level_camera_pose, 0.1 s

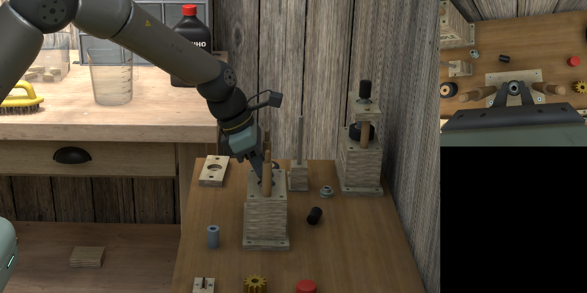R 87 630 1213, 44 90 -2, -5 0 -100, 25. Camera 748, 0 42 91, 100 1 0
R522658553544590498495500400025

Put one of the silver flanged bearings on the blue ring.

R522656553
